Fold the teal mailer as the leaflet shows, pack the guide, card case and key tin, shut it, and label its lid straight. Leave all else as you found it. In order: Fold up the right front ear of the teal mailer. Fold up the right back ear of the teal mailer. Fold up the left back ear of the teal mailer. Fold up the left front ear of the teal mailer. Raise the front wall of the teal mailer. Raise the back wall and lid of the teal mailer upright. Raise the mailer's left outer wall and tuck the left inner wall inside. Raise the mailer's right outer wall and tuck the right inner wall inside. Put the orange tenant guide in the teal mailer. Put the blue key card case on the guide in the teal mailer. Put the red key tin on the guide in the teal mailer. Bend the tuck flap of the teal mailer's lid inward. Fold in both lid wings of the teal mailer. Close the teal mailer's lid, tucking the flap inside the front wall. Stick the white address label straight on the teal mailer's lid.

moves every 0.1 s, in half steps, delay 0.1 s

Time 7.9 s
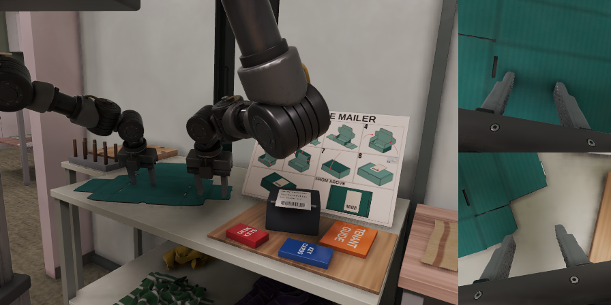C512 R491578465507593537598500481056e523514381 L433585508506592538599500483055e373506443

L490514488
L493514493498500502500
hold
R498500500
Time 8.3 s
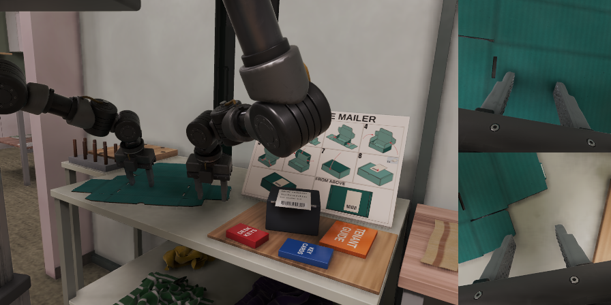C512 R491580466507593536598500481056e524514382 L432585507507592538598500481055e371507442

hold
hold
R515504527500490500500 L498518498
R529508552500480500500 L502524502500500500500
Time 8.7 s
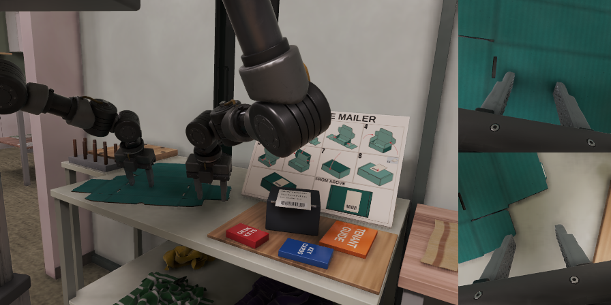C512 R491580466506593537599500483056e524513382 L432585507507592538598500481055e371507442

R528520556500482500500
R514536537 L501524504
R501536518500496500500
R496524509500498500500
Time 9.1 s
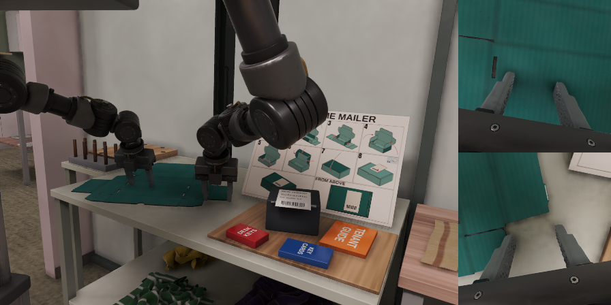C512 R494585474504593537600500491056e524512389 L432585507507592539598500481055e371507442

R489512504
R487506506
R489504506
hold
